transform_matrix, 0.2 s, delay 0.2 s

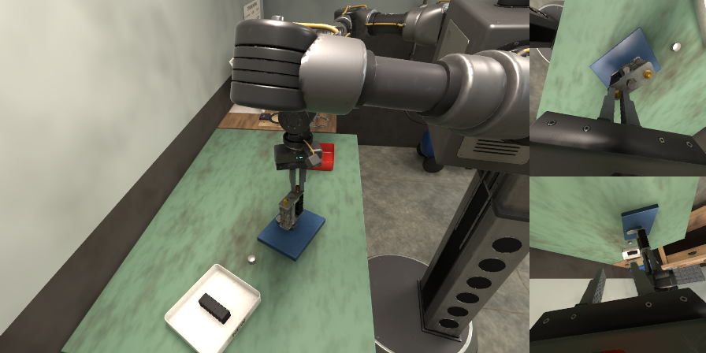R 471 -11 236, 23 73 -64, -95 30 0, 45. L 430 188 158, 0 0 -100, 92 40 0, 11. Camera 299 743 640, 29 -73 -62, -94 -32 -7
right matrix: -0.195 -0.953 0.233 0.471 -0.612 0.304 0.730 -0.011 -0.766 -0.001 -0.642 0.236; gripper: 0.045
left matrix: -0.402 0.915 0.002 0.430 0.915 0.402 0.000 0.188 -0.001 0.002 -1.000 0.158; gripper: 0.011

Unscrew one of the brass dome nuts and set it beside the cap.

right matrix: -0.195 -0.953 0.233 0.471 -0.612 0.304 0.730 -0.010 -0.766 0.000 -0.643 0.236
left matrix: -0.865 0.502 0.003 0.430 0.502 0.865 0.001 0.188 -0.002 0.002 -1.000 0.160; gripper: 0.000
